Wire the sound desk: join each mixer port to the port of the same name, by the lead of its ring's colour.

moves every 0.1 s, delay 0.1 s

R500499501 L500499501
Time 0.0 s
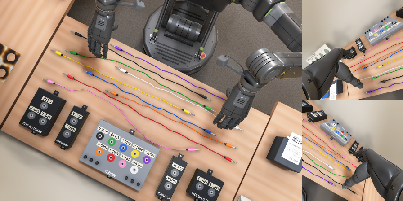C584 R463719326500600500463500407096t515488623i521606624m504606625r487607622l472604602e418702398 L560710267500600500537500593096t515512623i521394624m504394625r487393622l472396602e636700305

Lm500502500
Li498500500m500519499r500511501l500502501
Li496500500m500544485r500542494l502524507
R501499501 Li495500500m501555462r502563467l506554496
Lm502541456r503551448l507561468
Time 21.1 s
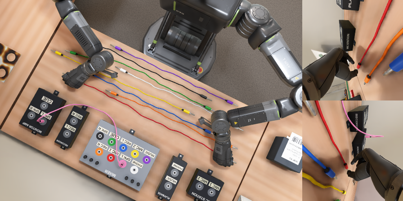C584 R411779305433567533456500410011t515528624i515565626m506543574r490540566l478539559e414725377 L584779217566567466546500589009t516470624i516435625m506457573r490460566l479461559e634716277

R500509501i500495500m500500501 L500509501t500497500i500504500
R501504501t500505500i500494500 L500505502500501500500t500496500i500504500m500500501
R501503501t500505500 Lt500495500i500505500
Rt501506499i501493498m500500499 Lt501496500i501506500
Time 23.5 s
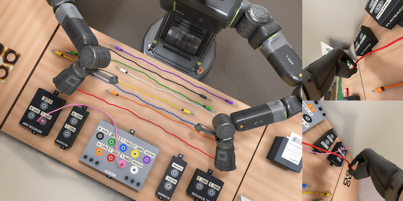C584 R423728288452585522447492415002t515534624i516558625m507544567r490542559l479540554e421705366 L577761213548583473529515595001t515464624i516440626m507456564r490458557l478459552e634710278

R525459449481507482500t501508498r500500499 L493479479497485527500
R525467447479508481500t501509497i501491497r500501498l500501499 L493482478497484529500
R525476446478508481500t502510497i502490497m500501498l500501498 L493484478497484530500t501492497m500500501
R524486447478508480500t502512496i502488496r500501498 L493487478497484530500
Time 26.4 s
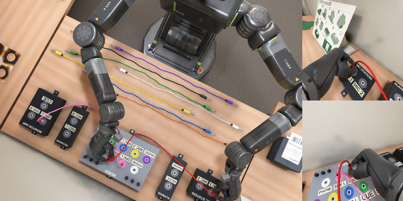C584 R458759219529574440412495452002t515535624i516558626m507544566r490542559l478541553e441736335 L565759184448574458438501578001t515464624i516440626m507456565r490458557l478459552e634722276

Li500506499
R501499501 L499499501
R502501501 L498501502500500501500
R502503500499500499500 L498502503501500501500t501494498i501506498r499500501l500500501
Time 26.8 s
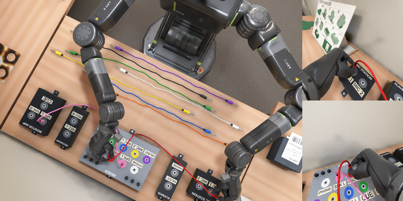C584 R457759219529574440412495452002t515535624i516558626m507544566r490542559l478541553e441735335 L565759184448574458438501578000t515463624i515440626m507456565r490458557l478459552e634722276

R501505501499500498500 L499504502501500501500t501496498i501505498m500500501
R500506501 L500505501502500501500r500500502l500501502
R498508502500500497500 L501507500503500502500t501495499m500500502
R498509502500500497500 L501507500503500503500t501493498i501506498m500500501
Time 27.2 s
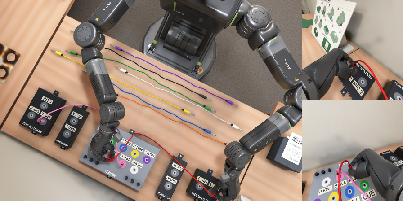C584 R458761219530573439412497453002t515535624i516558626m507544566r490542559l478541553e441737335 L565761184447574459438499578001t516464624i516440626m507456566r490458559l478459553e634722276

Ll501500500
Lm500500499r500500499l501499499
R500498501 Lt500493498
hold
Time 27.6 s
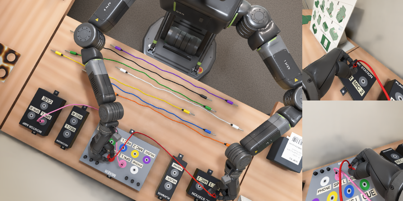C584 R458764219532573439412499453002t515535624i516558626m507544566r490542559l478541553e441738336 L565763184445574461438495578000t516463624i516440626m507456567r490458559l479460554e634723276

Lm500500499
hold
R499500501t501510497i501491497m500500499r499500499 L500500501501500500500t501491497i501509497
R499503502499500499500t502514496i502486496m500500498l500500499 L500503501t502487496i502513496m500500499r500500499l500500499
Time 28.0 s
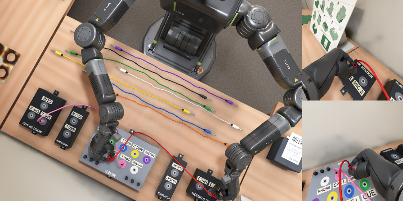C584 R458764219532573439412499453002t515535624i516558626m507544566r490542559l478541553e441738336 L565763184445574461438495578000t515463624i516440626m507456566r490458559l479459553e634723276

R499507502499500498500m500500497r500501498 L500507501502500501500t501486495m500499498r500499498l500500498
R499512502i502486495r500501498l500501498 L500511501i502513496
R499516501t502516495i503484494 L500514500501500501500r499499498l500499499
R500518500500500499500t502519493i503481492 L499517500t501485495i502516495m500500499
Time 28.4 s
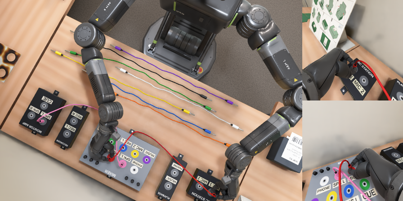C584 R458766219533571438412500452000t515536624i516557626m507544564r490543557l478541552e441740336 L565766184445574462438493578000t515462624i516440626m507455564r490457557l478459552e634724276

R500520500t502522491i504479491m500501499 L498518500t502482493i503519493
R501519499t502525489i505477489 L498516500t502479491i504521491
R501517499t502527488i505474488 L498517500t502476489i504523490
Rt502529487i506472486 Lt502475489i505527487
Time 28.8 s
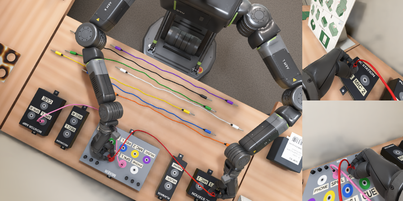C584 R457769219534570437412500452000t517536624i516557626m507545563r490543556l478542551e441742337 L565769184444573461438493578000t517462624i516441625m507455563r489457556l478458551e633726276

Rt501527488 Lt501473488i503529486
Ri506471485
hold
Rt500525489i505474487 Lt500475489i504526488
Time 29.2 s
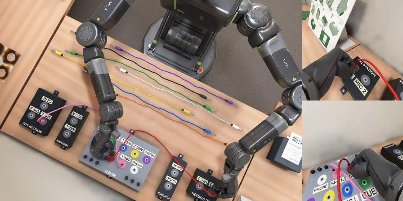C584 R457770219534570437412499452000t518536624i516557625m507545563r490543556l478542551e441743337 L566770184444573461438494578000t519462624i516442625m507455563r489457556l478458551e633726276

R501511498t500512496i502488496 L496510498t500488496i502512496
R501506497t499500500i500501500 L496505498t500501500i499500500e497496498
R501501497t499499500i500501500 L496501498502500499500i499499500
R501497497t499499500i500502500 L496497499t500501500i499498500
R501495499t500499499i499503500 L497496500t501500499i500497500
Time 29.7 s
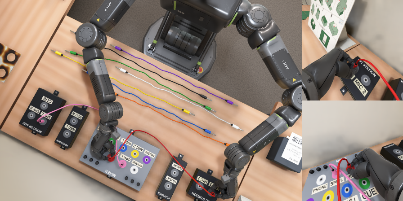C584 R457770219534571438412500453003t518534624i516558625m507545563r490543556l478542551e441742336 L565770184444574462438493578002t518465624i516441625m507455563r489457556l478458551e633725276

R501495501t500498499i499504500 Lt501502499i500495500
R499490505t499492500i499509500m500498504r500499502l501498502 L501491504t499508500i499491500m500502503r500502503l501502502
R497484509t498492500m500499504r500498506l500499503 L505484506t498509500m500501504r500501503l500501503
R495471516t498495501i500505500m499500506r500499504l501498506 L511472511t497506500i499496500m500502508r500502507l501502505
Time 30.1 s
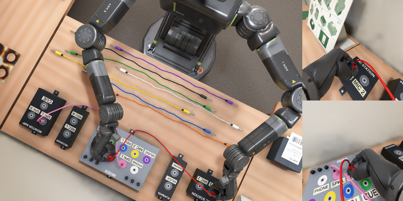C584 R458769218534571439412501453009t518530624i515563625m507545563r490543557l478541551e441741336 L565769183444574463438492578008t518468624i516436625m507455564r490457557l478458552e633725276

R493459525m499500503 L516461516t498502500m499501507r500500504l500501503
R494450534505497506500m500498505r500500502l500500502 L518453522501504492500m499500506r500500504
R496448540513494514500t499501500m500498504l500500502 L517452527502510481500r500500502l500500502e513480510
R500455541519491520500m500499504r500500502 L514459529503514473500r500500502e507478507
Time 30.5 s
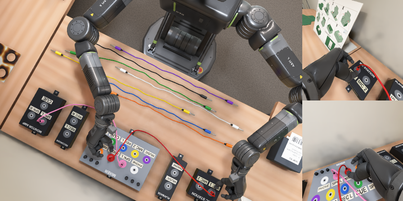C584 R455755227532573440412499452016t516525625i515568625m506543569r490541561l479540557e434735342 L570756189446576463439494579015t516474624i515432625m506458572r490459563l478460556e640721280

R502465540521490522500r500500502l501499503 L511468528503516470500m500499501r500500502
R504475538522489522500m500501502r500500502 L508477527504516469500l501500502
R505481537522489523500r500500502 L506482527504516469500r500501501
R507487537522490523500 L506487527504516469500m500500501
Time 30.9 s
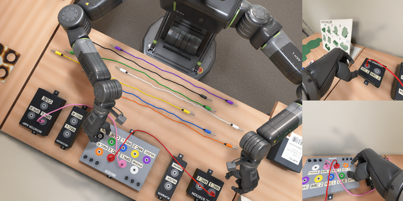C584 R455740243515592463421489440015t515526625i515568625m506542573r490541564l479539559e431719344 L576743200472593476456510589015t516474624i515431625m506457573r490459565l478460558e641713282

R508491538522490523500r500499501 L506492528503517469500
R508496537522490523500r500499501 L505497528503516470500
R508501538522490523500 L505501529503516469500e496491500
R508508537521490522500 L504508529504516469500e496490500
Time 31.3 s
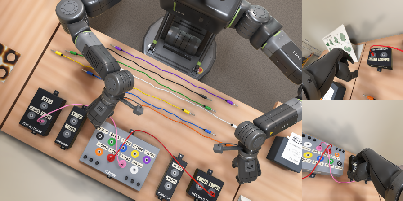C584 R456737258487599491434485426015t515526625i515568625m506543574r490540566l479539560e433709345 L580740211508598483483518597015t516474624i515431625m506457574r490460566l479461559e640710282

R509514538521490522500e507484498 L504513529503516469500
R510524537521490522500e510477498 L504522529503516470500
R510532537521490523500e515470496 L504530529503516470500
R508546534520491521500e522472491 L505542527504515472500
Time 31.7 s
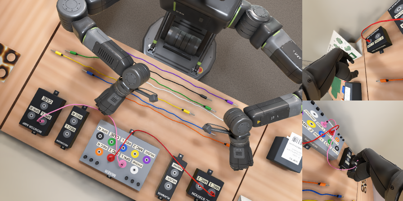C584 R458742274457589514450489414015t515526625i515568625m506543574r490540566l479539560e435702344 L583745222544588482512515598015t516474624i515431625m506457574r490460566l479461559e639707282

R507557531518492519500e528479483 L503551524503513474500
R504561523514495514500e522500478 L502556518503510480500
R502554514508497508500e514516480 L500550511501506489500
R500542507 L501538506501502495500
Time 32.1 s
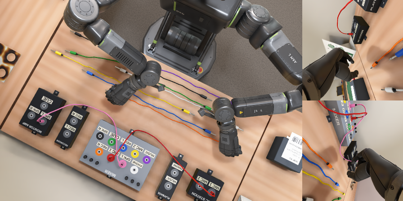C584 R460762286433569527461498408015t515526625i515568625m506543574r490540566l479539560e444694339 L585763230567570475532502595015t516474624i515431625m506457574r490460566l479461559e636711279

R500528504501499500500 L500524503500501499500
R500513502 L500511502
hold
R500500501
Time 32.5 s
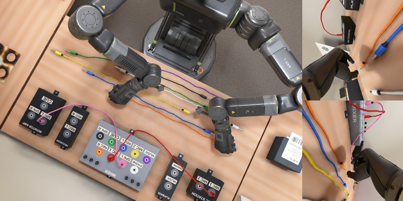C584 R460774287431567528463500407015t515526625i515568625m506543574r490540566l479539560e446701335 L585774231570567474535500594015t516474624i515431625m506457574r490460566l479461559e634715277

hold
hold
hold
R500506500t500501500i500499500 L499506500
R500513500t500504499i500496499l500500499 L498512500500499500500i500501500
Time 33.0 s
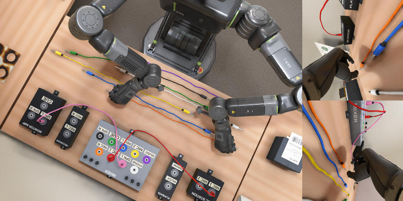C584 R460775287431567528463500407015t515526625i515568625m506543574r490540566l479539560e446701335 L585775231569567474535500594015t516474624i515431625m506457574r490460566l479461559e635715277

R500518500t501509498i501492498m500500498r500500498l500501498 L499518500t500495499i501506499m500500499r500500499l500500499
R499517500t500505500i500496500m500500501r500500501l500501500 L499517500t499497500i500504500m500499500r500500501l500501500
R499513501t500507501i500493501r500500501l500500501 L500513501t499492501i500508501r500500501
R500509501t499500501i499498501r500500501 L500508501t500501500i500499500m500500501
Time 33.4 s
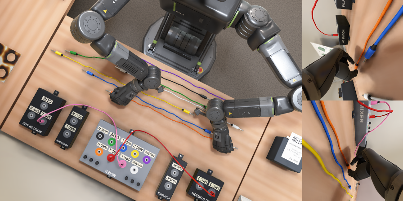C584 R460781287431567528462500407006t515532624i516563625m506543574r490540566l479540559e447705333 L585782231570567475534500594010t515471624i516435625m506456574r490460566l478461559e633718276

R500505501t500503500i500495500 L500504501t501494499i501506498m500500499r500500498l501499499
R500502501t501503499i501496499m500501499 Lt500498500i500505500m500501500r500500499l501500500
Rt501509497i501491497m500500497r500500498l500500498 L499502502i500502501
Rt501514496i502486495r500500497l501500497 Lt500498501i500503501m500500501r500500501l500500501
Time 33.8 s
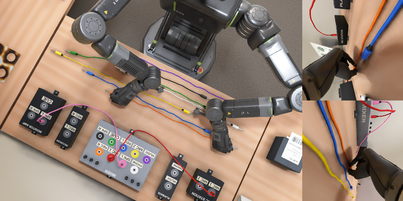C584 R460783287431567528462499407002t515535624i516560626m506544574r490540566l479539560e447706332 L585783231570567474534501594004t515467624i515439626m506457574r490460565l479461559e632719275

Rt501513496i502485495m500500497r500500497 Lt500496500i500504499
Rm500500497r500500497l501501497 Lt501495499i501508498m500500499
Ri503485495m500500497r500500497 Lt501490497i502514496m500500497r500500497l500500498
Rm500500497r500500497l500500498 Lt502487495i503518494l501500497
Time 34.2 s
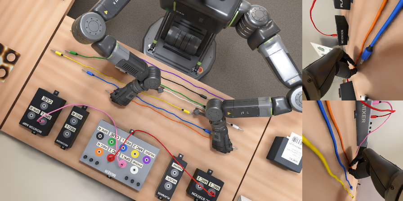C584 R460783287431567527462499407000t515537624i516559626m507544570r490540562l479540556e447706332 L585783231570567474534501594001t515465624i515440626m506457574r490460566l479461560e632719275

Rm500500497r500500497l500500498 Li503517494m500500497r500500497
Lm500500497r500500497l501499497
Rt502512496m500500497r500501497l500501498 Lt501489497m500500497r500500497
R501498502 L500497503i503517494m500500497l500500498
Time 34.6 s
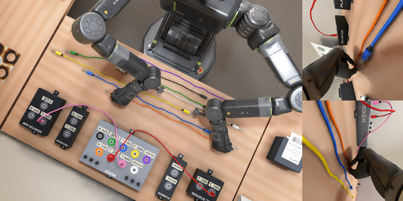C584 R460783287431567527462499407000t515537624i516559626m507544567r490540559l479540554e447706332 L585783231570567474534501594000t515463623i516441626m506456570r490460562l479460556e632719275

R502492501m500500497l500501498 L499488503m500500497r500500497l500500498e499492501
R503478500500501499500 L495470503
R503463499498501498500t501509497i501489496m500501498r500501499 L489450503500500502500t501491497i502510496m500500497r500499497l500499498
R502454498497502496500t501505499i500493498l500501499 L483437504500499505500t501496499i501505499m500500497
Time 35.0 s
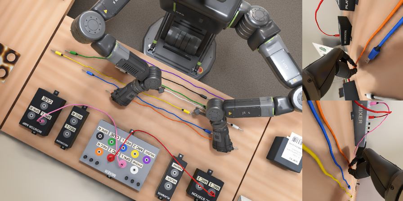C584 R461778286432567528462500408000t515536624i517558626m507544564r490541557l478541552e447704333 L584776231570567475534500594000t515465624i516443626m506456567r490460559l479460553e632716276

R500450496495502494500t501504499m500501500r499502500 L476432503500497507500m500499499r500498500l500499500e493472501
R496450494493504493500i501494498m500500501l500500501 L469433502500497510500i500504499m500500501
R492451492492504492500t501506498i501494498 L463436501500496512500i500505498m500500502r500500502l501500502
R489456491491505490500m500500502r500500501 L457441501501496513500m500500502e471475495
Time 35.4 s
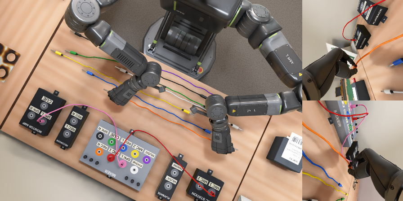C584 R461759284438575525458496409002t515535624i516558625m507545564r490543557l478542552e445694339 L574751232562575476531504595002t515466625i516442626m507456566r490458558l478459553e630707276

R486458491490505489500 L452445500500495515500e465474495
R483462490488506488500 L446449499500495516500e461477495
R480464490487506487500 L442454499499494518500e457479496
R478470490487506486500 L439461500500494519500
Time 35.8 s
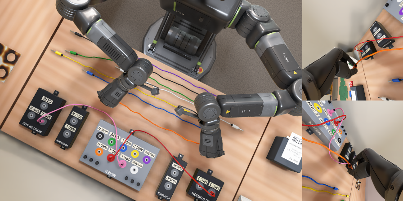C584 R456744279452586518451491413002t515535624i516558625m507545565r490542558l478541552e439689348 L554731231547586480523509597002t515466625i516442626m507456567r490459560l479459554e617697274

R476473489486506485500 L436466499500494521500
R475478489485507485500 L435472499500494521500t501493498m500500501
R473481489485508484500 L434477498499494522500i501506498e452494501
R473485489484508484500 L432482498499493523500t500492498i501507498m500500499r500499499l500500499e451497503
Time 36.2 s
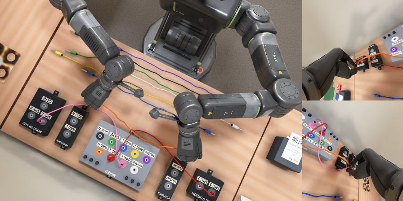C584 R448735274472596504441487420002t515535624i516558625m507545565r490542558l478541552e432690357 L528719230524596483511514598002t515466625i516442626m507456568r490459560l479459554e599692273

R472488489484508483500 L432486498499493524500t501491497i502509497m500500498r500499498e452501504
R471492489483508483500 L431492497499493524500t501489496i502511496m500500497l500499498e451506505
R470495488483508482500 L431497497499493525500m500500497r499499498e452510506
R471499489482508482500 L432503497500492526500t501488496i501512496r499499498l500499498e455512508
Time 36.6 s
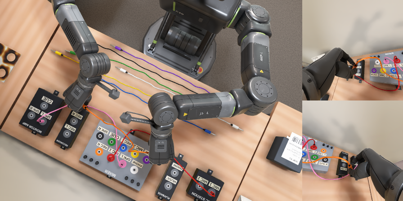C584 R437731268495599485430486430002t515535624i516558625m507545565r490542558l478541552e425695364 L499714228494598483496517599001t515465624i516443625m507456565r490458558l479459553e580691274

R471503489481509481500 L433509498500492527500t501486495i502514495m500499498
R472509490481509481500 L434516497499492528500t502485495
R473514490481509481500 L436523497499492528500
R475521491482509481500 L442534497499492527500
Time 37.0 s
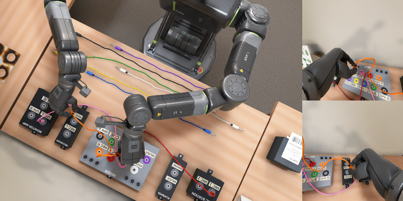C584 R426733263517591461419491442002t515535624i516558625m507545565r490542558l478541552e419703371 L471718226462590480480513597001t515465624i516443626m507455563r490457556l478458551e562697277

R478528492483509482500 L448544498499492526500
R483535493487506487500 L459555498499494519500e475539507
R489539494492503493500 L470563499499497511500e478536508
R494539497 L484562499
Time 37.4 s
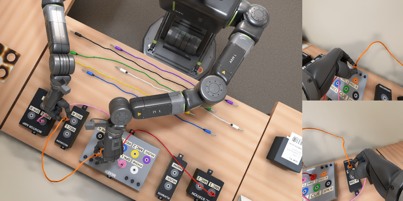C584 R418744258531576442412499452002t515535624i516558625m507545565r490542558l478541552e415714376 L450736224440576475468506595001t515465624i516443626m507455563r490457556l478458551e549711280

R499535499 L493556500
R501526500 L499542500t501486496r500500499
R501517500 L501528501t501491497i502509497
R501508500500500500500 L502513501t500494499i501507498
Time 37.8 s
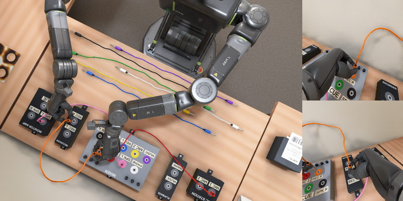C584 R417757257531574441412499452002t515535624i516558625m507545565r490542558l478541552e414721377 L447756224438574475468506595001t515465624i516443626m507455563r490457556l478458551e546722281

Lm500501501r500500501l500501501
Lm500501502r500500502
L502499500t501494498i501507498l501501502
Lt501495498i501506498m500500502r500501502
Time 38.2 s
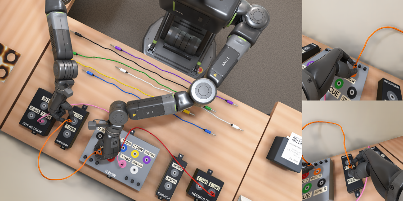C584 R417759257532574441412499452002t515535624i516558625m507545565r490542558l478541552e414722377 L447759224438574474468506595001t515466625i516443626m507456564r490458557l478459552e546724281

Lm500500502r500501502l501500502
Lm500501502
R503498500 L503498501t500493498i501507498l500500501
Li501508498
Lt500492498m500499499r500500499l500500499
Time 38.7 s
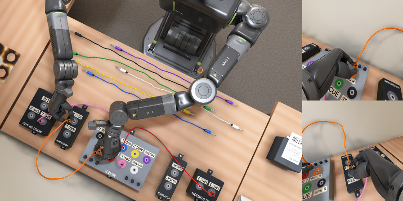C584 R417759257532575441412499452002t515535624i516558625m507545565r490542558l478541552e414722377 L447759224438574474468506595001t515466624i516443626m507456567r490458560l479459554e546725281

Lt501492498
hold
Lt501493499i501507498
Lt501495499i501506498m500501501l501500501
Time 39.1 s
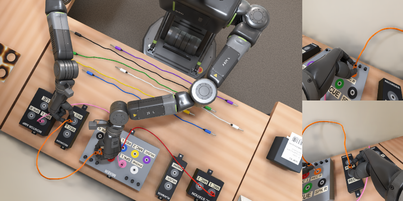C584 R417759257532575441412499452002t515535624i516558625m507545565r490542558l478541552e414722376 L447759224438574474468506595002t515466624i516443626m507455566r490458559l478459553e546724281

R501501501 L501500501501500501500r500500501
R501503501 L501502501t500494498
R501505501 L501504501501500502500m500500501r500500501
R502505501500500501500 L502506500
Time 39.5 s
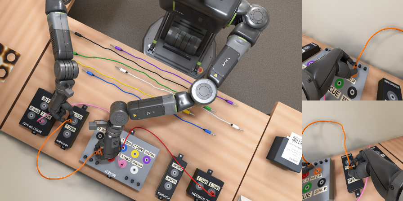C584 R417760257532575441412499452002t515535624i516558625m507545565r490542558l478541552e414722376 L447759224438574475468505595001t515466625i516443626m507456567r490458559l479459554e546725281

R502507500501500502500 L503508500501500503500
R502508500 L504509500501500503500
R502505500 L503506500
hold
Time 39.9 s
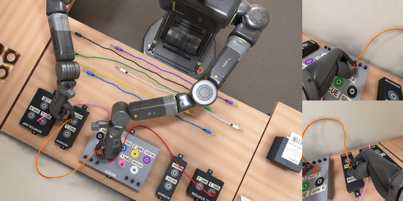C584 R417763257530576442412499452002t515535624i516558625m507545565r490542558l478541552e414723376 L447762224435572476468503595001t515466624i516443626m507456568r490458560l479459554e547727280

hold
R501499501
R502502500t500510497i501490497 L502502500500500502500t501490498i502510497
R502505500500500501500t501513496i502487495m500500499r500500499 L502506500500500503500t501486496i502515495m500500499r500500499l500500499
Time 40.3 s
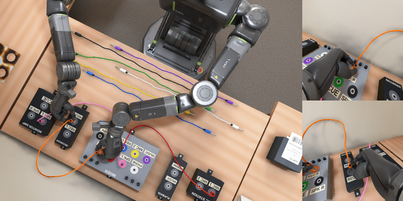C584 R417763257530576442412498452002t515535624i516558625m507545565r490542558l478541552e414723376 L448763224435572476468503595001t515466624i516443626m507456568r490458560l479459554e548728280

R502510500m500500498l501500499 L502511500500500503500t501485495m500500497r500499498l500499498e502506499
R502515500t501515495i503485494r500501498 L502515500t501484494i503517493r500499497e500507500
R502518499t501518494i503483494 L500517500500500501500t502480493i504520492m500500497l500499498e497508502
R502519499t501521492i503480492 L499519500t502478491i504522490m500499498r500499498e496510504
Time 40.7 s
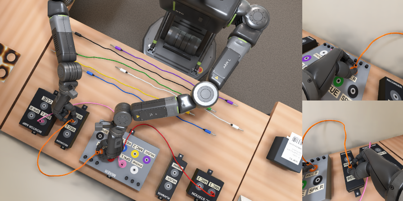C584 R418766257530575442412497452001t516535624i516557625m507545564r490543557l479541552e414725376 L448766224433570475468502595000t515465624i516444626m507456565r490458558l478459552e549729279

R502518498t501523491i503477490 L498517500t502475490i503525488
R502516498t502525489i505474488m500500499l500501500 L497515499t502473488i499527486
R502516498t502528487i505472486 Lt503471487i503531484
L498515498m500500499
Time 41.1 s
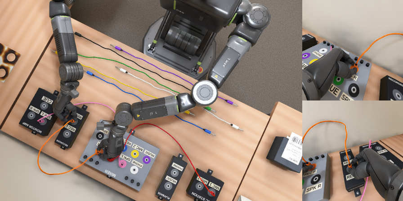C584 R418769258529575440412497452000t518537624i518558626m507545563r490543556l479542551e415727375 L448769224432569475468503595000t516464624i517443626m507455563r490457556l478458551e548731280

Rt501527488i504471486
Li505530484
L497514498
hold
R502511497t500522491i503476489m500500502r500499501l501499501 L497510498t501477490i504525488m500500502r500501501l500500501
R502506497t499507497i501491496m500500504r500499502l501498504 L497506498t500492497i501509496m499500504r500502503l501502504
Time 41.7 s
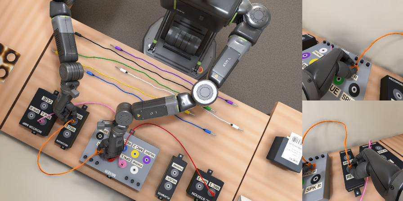C584 R418769258529575440412496452000t518538624i517558625m507545562r490543556l478542551e415727375 L448769224432569475468503595000t517463624i517444626m507455562r490457556l478458551e548732280

R502502497t497492500i498506499m499499510r500496506l501498506e500495500 L497502498501500499500t499507500i499493499m499501509r500501505l501502506
R502499497t497488501i497509500m499500508r500498507l500499504e501494498 L498499498t499511501i499489500m500501506r500502508l501502507
R502496498t497488501i497510500m500501504 L499497498t499512501i499488500m500500506l500501505
Rt498489501i499506501m500500502r500501503l500500502 Lt499507501i499492500m500500505
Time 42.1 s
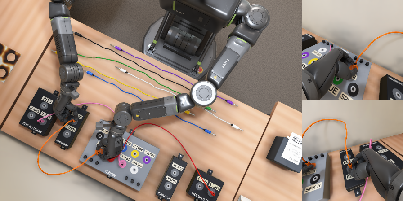C584 R418770257530576442412498452006t516533623i516563625m506544571r490540562l479540556e415726375 L447770224433570476468502595006t516469624i516438625m506458568r490459562l479460557e547731280

R502491504t499496500i500502500r500500502 L507491500t500502500i500498500m500500505r500500502l500500503
R500486506t500501500m500499502r500500502 L510484501t500499500i500501500m500499506
R499477511i500499500l500500501 L519471503m500498506l500500501
R501469516m500500501 L528459505m499497505l500500499
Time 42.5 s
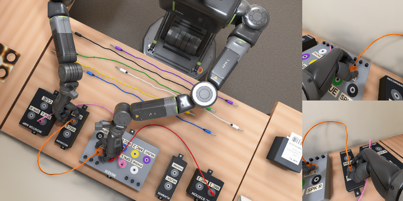C584 R417767258530576442412498452017t515524624i515568625m506544573r490540565l479540558e414725376 L448767224433570475468502595015t515475624i515431625m507458573r490460566l479461561e549729279

R505463521502499502500l500499501 L541450507500501497500m499497504e540470478
R510462524505498505500 L549447510499503492500e544464481
R515466524510496510500 L556452511499506486500m500500499e545462485
R519469524513495513500 L560456512499508481500m500502497
